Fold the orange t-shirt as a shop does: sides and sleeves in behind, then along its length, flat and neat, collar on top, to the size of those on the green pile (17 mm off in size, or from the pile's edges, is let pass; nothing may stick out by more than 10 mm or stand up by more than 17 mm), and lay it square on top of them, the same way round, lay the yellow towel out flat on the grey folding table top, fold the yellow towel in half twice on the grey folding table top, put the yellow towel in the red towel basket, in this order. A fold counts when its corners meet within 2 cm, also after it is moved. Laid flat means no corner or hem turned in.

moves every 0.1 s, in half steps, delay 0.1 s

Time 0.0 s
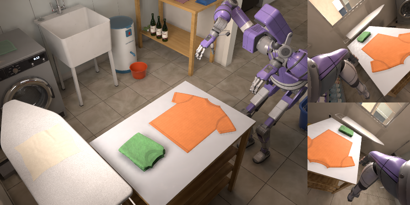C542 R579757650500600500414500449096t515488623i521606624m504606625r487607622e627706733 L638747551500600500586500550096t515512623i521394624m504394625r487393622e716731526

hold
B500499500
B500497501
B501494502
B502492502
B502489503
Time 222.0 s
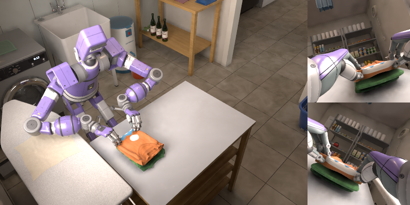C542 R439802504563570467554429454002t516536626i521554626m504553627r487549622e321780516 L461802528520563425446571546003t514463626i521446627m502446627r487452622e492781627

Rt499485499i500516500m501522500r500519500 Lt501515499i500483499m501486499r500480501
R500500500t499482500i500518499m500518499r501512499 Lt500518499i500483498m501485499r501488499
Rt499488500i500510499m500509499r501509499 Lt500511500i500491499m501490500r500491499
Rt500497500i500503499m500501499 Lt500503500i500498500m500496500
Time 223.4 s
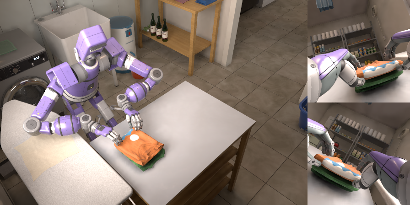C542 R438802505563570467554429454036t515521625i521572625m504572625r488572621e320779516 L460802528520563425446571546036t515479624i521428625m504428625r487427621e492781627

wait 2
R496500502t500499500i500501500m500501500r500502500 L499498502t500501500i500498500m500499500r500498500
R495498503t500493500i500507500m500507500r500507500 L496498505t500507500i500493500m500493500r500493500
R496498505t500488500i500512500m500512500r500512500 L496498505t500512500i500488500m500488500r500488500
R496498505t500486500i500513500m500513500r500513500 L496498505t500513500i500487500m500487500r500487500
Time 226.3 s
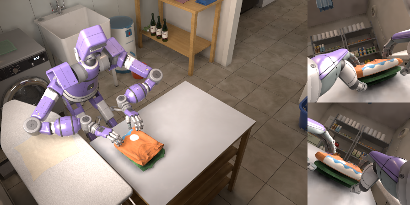C542 R438805505563570467554429454066t515506625i521587625m504587625r488588621e321780517 L460805529520563425446571545066t515494624i521412625m504413625r487412621e492782627

R508500494 L507500495
R508500494 L507500495
R508500494 L507500495
R508500494 L507500495
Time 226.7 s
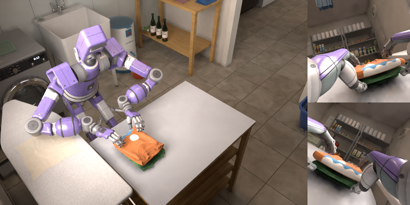C542 R440805503563570467554430454066t515506625i521587625m504587625r488588621e322781516 L462805527520563425446571545066t515494624i521412625m504413625r487412621e492782627

R506500492 L507500495
R506500492 L507500495
R508500494 L507498495
R509500495 L507498495
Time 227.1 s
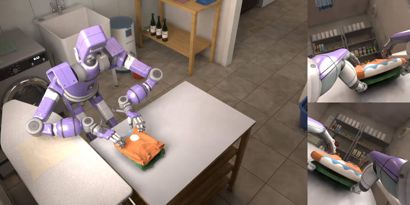C542 R441805502563570467554429454066t515506625i521587625m504587625r488588621e323781516 L463805526520563425446571546066t515494624i521412625m504413625r487412621e492782627

R508500494 L507500495
R506500492 L507500495
R508500494 L507500495
hold
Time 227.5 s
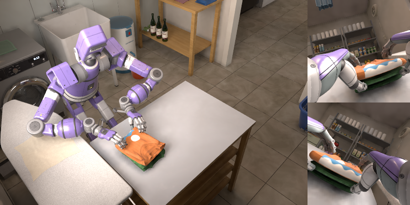C542 R443805501563570467554430454066t515506625i521587625m504587625r488588621e325782515 L464805525520563425446571546066t515494624i521412625m504413625r487412621e492781627

R500500500 L500500500
R491498508 L491500508
R483498514 L483498514e500498497
R482498516 L480498518
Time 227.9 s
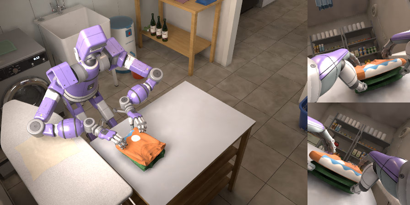C542 R443805501563570467554430454066t515506625i521587625m504587625r488588621e325782516 L464805525520563425446571546066t515494624i521412625m504413625r487412621e492781627

R482498516 L480498515
R490498510 L488500508
R496500502
L500500500
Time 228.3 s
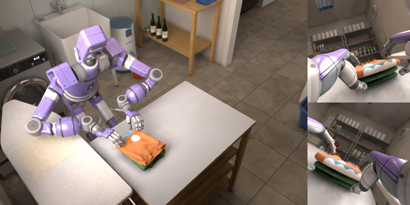C542 R440804504563570467554429454066t515506625i521587625m504587625r488588621e322781516 L460804528520563425446571545066t515494624i521412625m504413625r487412621e492782627

hold
R498496499 L502496501502500501500
R494478495505500507500 L509480508506500508500
R489460491511500514500 L517460514511500514500
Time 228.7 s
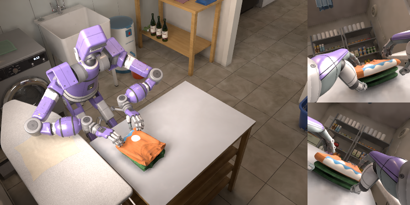C542 R439804504563570467554429454066t515506625i521587625m504587625r488588621e322781516 L461804528520564426446570546066t515494624i521412625m504413625r487412621e492782627

R485450490516500518500 L522450518514500517500e525450520
R485450490516500518500 L519450518514500517500e523446519
R485452490514500517500 L519452518514500517500
R487454487514500517500 L521454515517502517500
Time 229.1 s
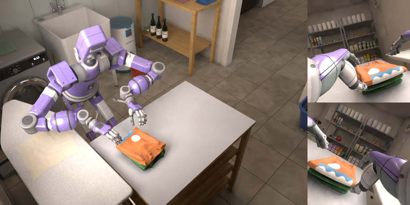C542 R436793501553581475563443447066t515506625i521587625m504587625r488588621e320771513 L465793533511574433437557553066t515494624i521412625m504413625r487412621e496772631

R499468479512496517500 L529466503519504508500
R512480466507492516500 L537478489522508502500
R519486461506492518500e527478483 L542486483523508501500
R519486461506492518500e534482484 L544486481523510498500
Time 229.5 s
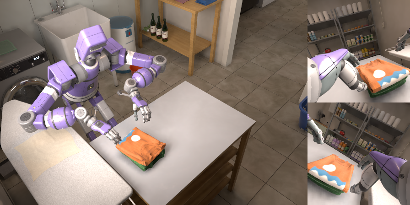C542 R436787496542589483571456446066t515506625i521587625m504587625r488588621e322764511 L471787533504583445436545563066t515494624i521412625m504413625r487412621e500762635

R518484463505492517500e533486485 L542486483523510498500
R518486463505490517500 L542484483521510499500
R519486461505490517500 L541486482521510499500
R519486461505490517500 L541486482523508498500e499458486
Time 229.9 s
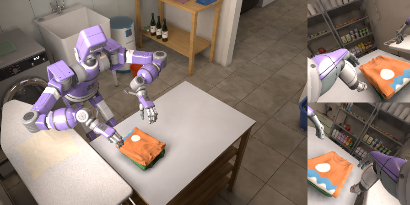C542 R439785489533594488579466449066t515506625i521587625m504587625r488588621e329760507 L479785530501591458441535573066t515494624i521412625m504413625r487412621e500754635

R519486461503492518500 L542486483523508498500
R519486461503492518500 L541484482523510498500
R519486461505492517500 L541486482523510498500
R519488461505492517500 L541486482521510499500
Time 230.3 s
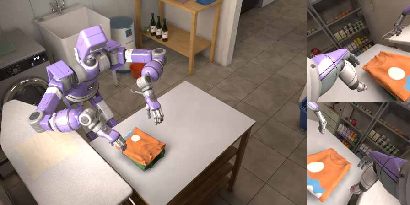C542 R443781480519598494587481454066t515506625i521587625m504587625r488588621e339758504 L489781526500597476448521583066t515494624i521412625m504413625r487412621e500746631

R519488461503490518500 L541486482521510499500
R518486463503490518500 L540488483523508498500
R519486461503492515500 L542488483523508498500
R516488464503492515500 L538488485520510498500
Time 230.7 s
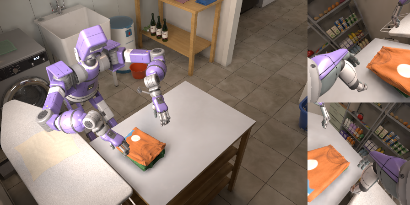C542 R447779471506600499592494460066t515506625i521587625m504587625r488588621e352754503 L498779523499600493454506589066t515494624i521412625m504413625r487412621e497741624

R509492479 L523492491511506499500
hold
R500500500
hold
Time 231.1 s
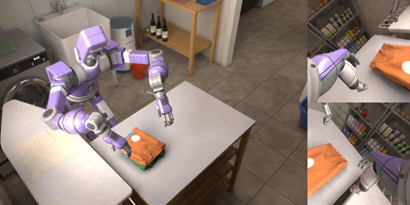C542 R448777468500600500593500463066t515506625i521587625m504587625r488588621e360751503 L502778521499600500457500591066t515494624i521412625m504413625r487412621e495739618

hold
hold
hold
R508510509500496500500t500503500i500497500m500497500r500497500 L488512493501502498500t500496500i500503500m500503500r500503500e498496493
R516522518500494500500t500508500i500491500m500492500r500491500 L477524484501504498500t500490500i500508500m500508500r500509500
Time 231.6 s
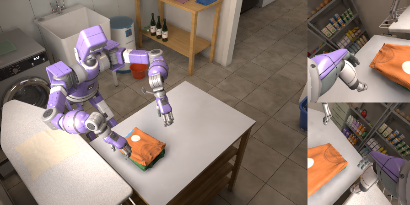C542 R448777468500600500593500463066t515506625i521587625m504587625r488588621e360751503 L502777521500600500457500590066t515494624i521412625m504413625r487412621e495739618

R521528522502492501500t500512500i500488500m500488500r500488500 L472528480500504500500t500487500i500512500m500512500r500512500
R519530524500492500500t500511500i500488500m500488500r500488500 L471530482499504502500t500488500i500512500m500512500r500512500
R519528524500492500500t500510500i500495500m500495500r500495500 L473528483500506500500t500501500i500501500m500501500r500506500
R519526524500492500500t500503500i500495500m500495500r500495500e510506500 L471530482500506500500t500492499i500505499m500502499r500505500
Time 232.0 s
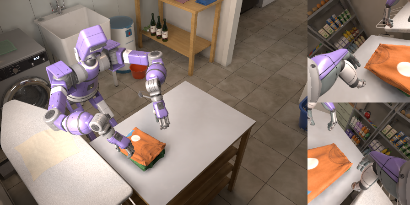C542 R452783472500600500595500468043t515517625i521575625m504575625r488576621e362754503 L497783518500600500460500592042t515481624i521424625m504424625r487424621e494741615

R521526522500492500500t500503500 L471528482500504500500t499500500i500503500m500503500r500502500
R521526522500490500500t500502499m500498500 L473528483500504500500t500497500i500505500r500503500
R519528524500490500500t501510498i500494499m500497499 L473528483500504500500t500501500i500500501m500501500
R519528524500492500500t500502500i500499500m500499500 L473528483500504500500t501487498i500506499m500503499
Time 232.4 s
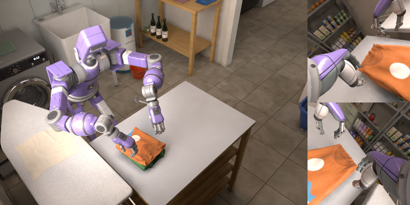C542 R457789477500600500597500474033t515522624i521570625m504571625r488571621e364756504 L491789514500600500463500593036t515479624i521428625m504428625r487428621e492744611

R521528522500492500500t500505499i500497499m500498499 L474528481500506500500t500499500i500502500m500502500
R519528521500492500500t499496501i500503501m500500501 L474528481t500497500i500504499
R513522513 L483522489t499504501i500498500e493504489
R506518508 L492518494
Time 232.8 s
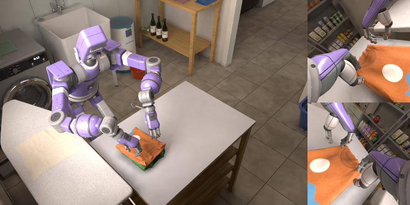C542 R461795482500600500598500480026t515527624i521568625m504569625r488571621e367759505 L485795510500600500467500594028t515474624i521432625m504430625r487430621e490747607

R503516503t500499500 L500516497
R504516501 L500516497t500501500
R504516501 L498514496
R504516501 L497516497
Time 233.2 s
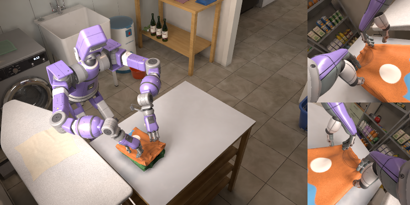C542 R462799483500600500598500481031t515524624i521570626m504570626r488571621e367761505 L484799509500600500467500594031t515476624i521430625m504430625r487430621e490748606

R502516501 L497516497
R502518501 L498516496
R503516500 L498516496
R504514501 L500514497
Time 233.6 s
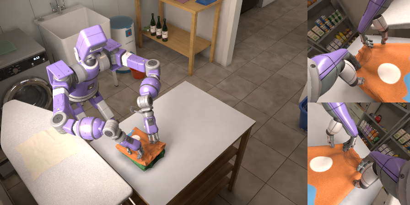C542 R463802483500600500598500481031t515524624i521570626m504569626r488571621e368763505 L484803508500600500467500594031t515476624i521430625m504430625r487430621e489750605

R506510499 L504508495
R505506497m500501499 L507504495
R505504494 L508504494
R505502494i500500499m500502500 L509502492m501500500
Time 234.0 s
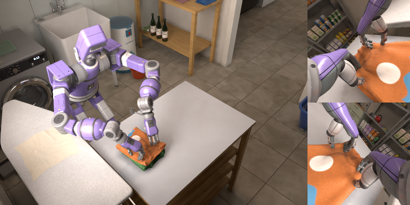C542 R464804483500600500598500481030t515524624i521570626m504569625r488571621e369764506 L484804507500600500467500594032t515477624i521430625m504430625r487430621e489751604

R507502495 L509502492
R507502495 L508502494i500500501
R507502495 L509502492m500499501
R505502494i500502501 L509502492t500498500
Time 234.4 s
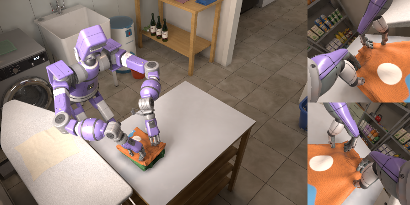C542 R465804482500600500598500481030t515524624i521569625m504570625r488571621e370764506 L486804506500600500467500594032t515477624i521430625m505431625r487430621e488752603

R505502494t501500500m500502501 L508502494
R507502495 L508502494m499499500
R508502494 L509504492
R505502494 L509504492
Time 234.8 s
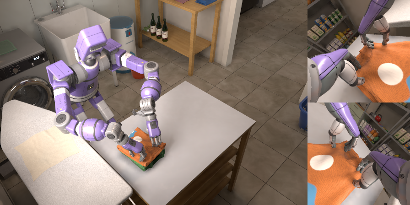C542 R466804481500600500598500481031t515524624i521570625m504570625r488571621e372764506 L487804504500600500467500594032t516477624i521430626m504430626r487430621e487752602

R504502495 Lt499498500
hold
L503502500
Rt499500500 Lt499497500
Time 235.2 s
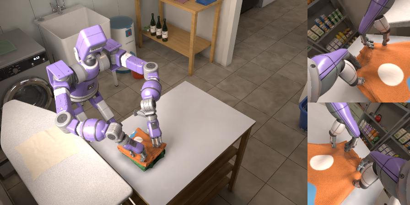C542 R467804480500600500598500481031t515524624i521570625m504570625r488571621e373764507 L488804504500600500467500594032t516477625i521430626m504430625r487430621e486752601

hold
Rm499501501
hold
Rt500500501
R500498500 L503500500t498497499
R498488499m500502501 L503490500
R500480497 L502482501
R500474497t500500499m501501500 L502478501
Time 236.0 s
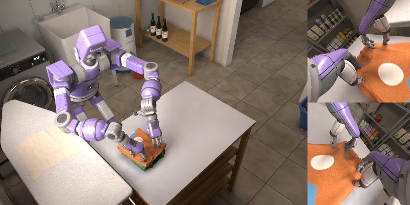C542 R467803480500600500598500481031t515524625i521570626m503570626r488571621e373763506 L488804504500600500466500594030t514475624i521430626m504430625r487430621e486752601

R498474499i500499500m501499499 L502476501t501502500e502482504
R498474499e497482497 L502476501
R495472496 L506478505500498500500
R487470487500506500500 L518476512500492500500
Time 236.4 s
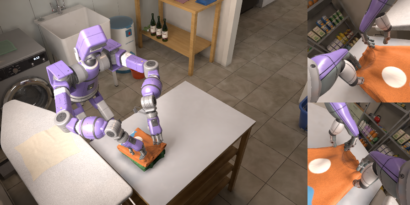C542 R466798480500600500598500481031t515524624i521570626m504570625r488571621e373760506 L489799504500600500467500594030t514475624i521430626m504430625r487430621e487749602

R480470481500510500500 L528474520500486500500
R476468478500510500500 L531474523500482500500
R475468477500510500500 L531474523500482500500
R478468477500510500500 L532474521500482500500
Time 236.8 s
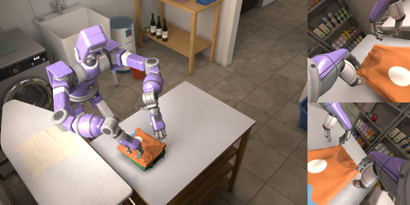C542 R463791476500600500597500475031t515524624i521570626m504570625r488571621e370757505 L494793508500600500458500591031t515476624i521430626m504430625r487430621e489746605

R478468477500510500500 L531476523500482500500
R476468478500510500500 L529476521500484500500
R475468477500510500500 L530474520500484500500e506480515
R476468478500510500500 L529474521500482500500e504476514
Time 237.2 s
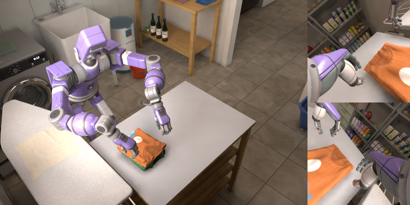C542 R457784471500600500595500468031t515524624i521570626m504570625r488571621e367754504 L501788512500600500446500584031t515476624i521430626m504430625r487430621e491743609

R480474481500508500500 L526480519500484500500e504482511
R490486490500504500500 L514490509e502494504
hold
L500498500
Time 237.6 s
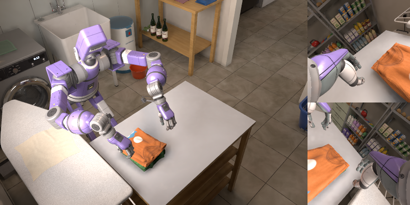C542 R453779467500600500593500463031t515524624i521570626m504570625r488571621e365751504 L506784516500600500438500579031t515476624i521430626m504430625r487430621e492740611

hold
hold
hold
hold
hold
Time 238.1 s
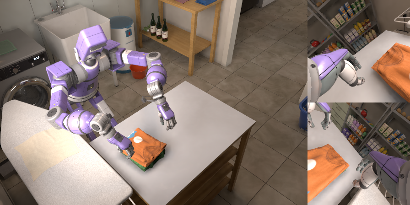C542 R453779467500600500593500463031t515524624i521570626m504570625r488571621e365751504 L506784516500600500438500579031t515476624i521430626m504430625r487430621e492740611

R510512510500496500500 L487510494500506500500
R518526520500492500500 L473520488500512500500
R522532523500492500500 L469526487500514500500
R522530523500492500500 L469526487500514500500
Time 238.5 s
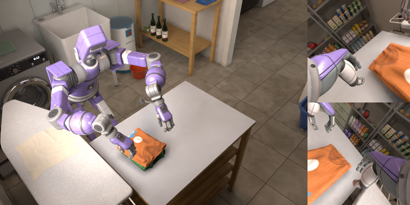C542 R456782470500600500594500466031t515524624i521570626m504570625r488571621e366753504 L502786514500600500443500582031t515476624i521430626m504430625r487430621e492741611

R521530522500492500500 L468524489500514500500
R521530522500492500500 L468524489500514500500
R521530525500492500500e509508502 L469524487500514500500
R522530523500492500500 L469524487500512500500
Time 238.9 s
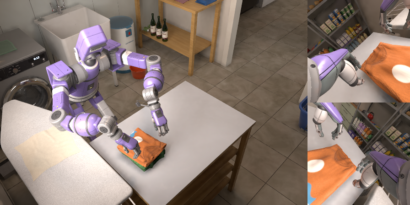C542 R461789475500600500596500472031t515524624i521570626m504570625r488571621e369756505 L495792512500600500452500588031t515476624i521430626m504430625r487430621e491744609

R521530522500492500500 L468524489500512500500
R519530521500492500500 L470524489500514500500
R513524513 L484520492
R506520505 L493516496
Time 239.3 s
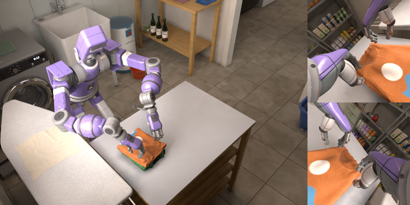C542 R465795480500600500597500478031t515524624i521570626m504570625r488571621e371759505 L489797509500600500461500592031t515476624i521430626m504430625r487430621e490747607

R503518503 L497516497
R503516503 L498514496
R503518503 L498514496
R503518503 L497514497e498500499
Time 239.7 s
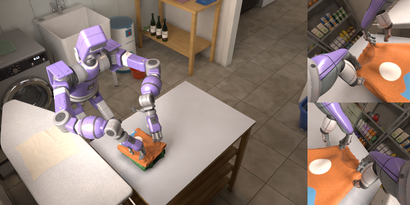C542 R466799481500600500597500477031t515524624i521570626m504570625r488571621e372761506 L488800508500600500460500592031t515476624i521430626m504430625r487430621e490749606

R503518503 L497516497
R503516503 L498514496
R504516501 L498514496
R503516500 L500514497
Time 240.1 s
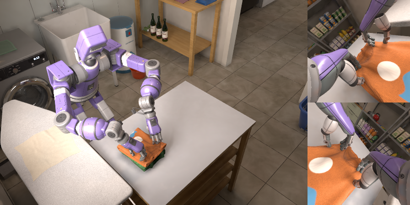C542 R467803481500600500597500477031t515524624i521570626m504570625r488571621e372762506 L487803508500600500460500592031t515476624i521430626m504430625r487430621e489750605

R503512500 L503510497
R504506495i500501500 L504506495i500500499m501500500
R505504494 L505506494
R505504494 L508504494i500498500
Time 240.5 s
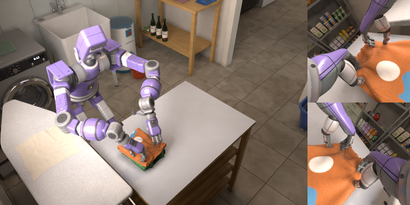C542 R467805481500600500597500478030t515523624i521568625m504569625r488571621e373763506 L488805507500600500460501592030t515476624i521432625m504431625r487430621e489751604

R505504494i500502500 L508504494
R506504492 L508504494i501497501
R506504492i500503500m499502500 L508504494m499498501
R508504494m499502501 L508504494
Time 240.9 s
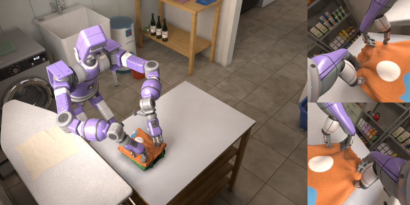C542 R468805480500600500597500478031t515523624i521569625m504569625r488571621e374763507 L489805506500600500460500592031t515477624i521430625m505431625r487430621e488751603

R506504492i500503501 L508504494
R505504494t500502500 L508504494t501499501
R505504494 L508504494i499499500m500498501
R506504492 L508504494
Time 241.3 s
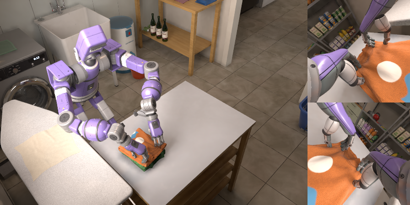C542 R469805479500600500597500478031t515523624i521570625m504570625r488571621e376763507 L490805505500600500460500592032t515477625i522430626m504431625r487430621e487752602

R506504492 L508504494m500497501
R505504494 L508504494t500498499
R504504495 Lt499498499
hold
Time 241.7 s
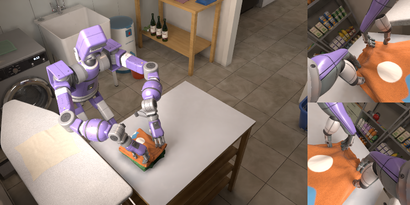C542 R470805478500600500597500478031t515524624i521570625m504570625r488571621e378763508 L491805504500600500460500592031t516477625i521429625m504431625r487430621e487752601

Li500501500m500496501
Rm501502500
hold
Ri501502500
Rm500502501 Li501500500
Rm500501501
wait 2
Rt499500501i499501501
hold
Rt499500500
Ri500502500m499501501 Lt500500499i499500500
hold
Rm499501500 Lm499496501
Rm500501500
Ri500502500 Lt500500501i500501500
R500502497 L503502500t500501501m500497501r500501500
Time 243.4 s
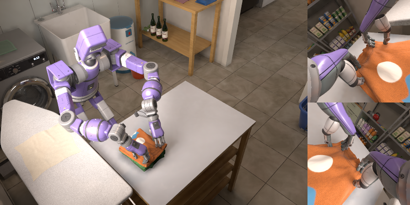C542 R471805478500600500597500478031t515524625i521570625m504570625r488571621e378763508 L491805504500600499460501592031t515476624i521430625m504430625r487430621e486752601

R500492497t500500499 L503494500t500503501i500498500m500496501r500498500
R498482496 L504484501t500507500i500493500m500493500r500493500
R498476496 L504478501t500509500i500490500m500491500r500490500
R498474499i500499500m500499499 L502476501m500492500r500492500
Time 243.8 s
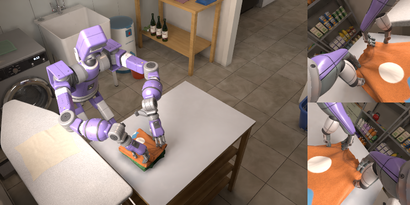C542 R470802477500600500597500477032t515524624i521571625m504571626r488571621e378762508 L492803504500600500460500592041t515481624i521426625m504425626r487425622e487751601

R498474499t500500501 L502478501t500504500m500496500
R497476497 L503480503
R486472491500504500500 L511478509500494500500
R476468485500506500500e476480491 L519474518500488500500e509478515
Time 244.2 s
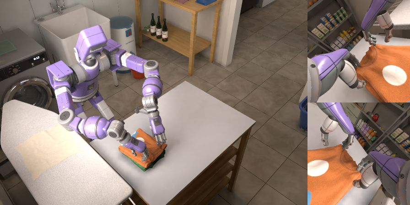C542 R470797477500600500597500477031t515524625i521570625m504570625r488571621e378760507 L493798504500600500460500592051t515486624i521420625m504419626r487419622e487749602

R470466483500508500500 L524472522500486500500e510476516
R468466482500508500500 L525474523502486501500
R470468483500508500500 L525474520502488501500
R470470483500508500500 L526476522500486500500
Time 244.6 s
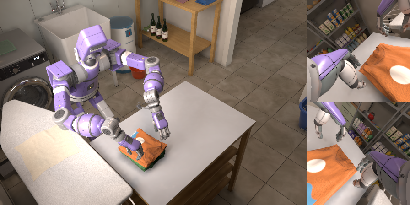C542 R463789473500600500596500471031t515524625i521570625m504570625r488571621e372756505 L498792509500600500451500587052t515486624i521420625m504419625r487419622e489745605

R470466483500508500500 L525474523500486500500
R470464483500508500500 L525474523500486500500
R470468483502508501500 L525474520500486500500
R471470484502508501500 L523476519500488500500
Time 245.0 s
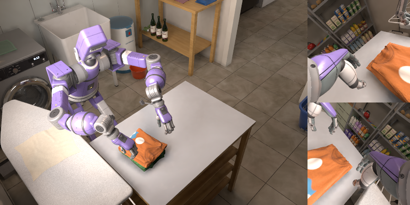C542 R456782469500600499594500466031t515524625i521570625m504570625r488571621e367753504 L503786514500600500442500581052t515486624i521420625m504419625r487419622e491742609

R482480490500506500500 L515484513500492500500
hold
hold
hold
hold
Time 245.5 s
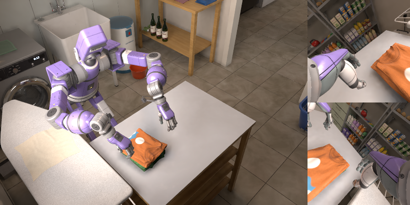C542 R453779468500600500593500462031t515524625i521570625m504570625r488571621e365751504 L506784516500600500438500578052t515486624i521420625m504419625r487419622e492741611

L497514497500492500500
L497530495500484500500
L496538492501482498500e491506482
L496534492501482498500
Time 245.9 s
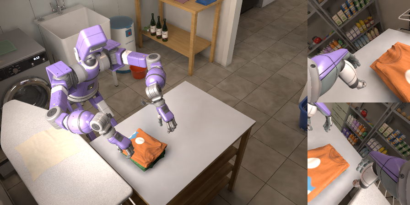C542 R453779468500600500593500462031t515524625i521570625m504570625r488571621e365751504 L505788515500600500432500573052t515486624i521420625m504419625r487419622e491742610

L496532492500482500500
L496536492500480500500
L496536492500480500500
L495534493500482500500
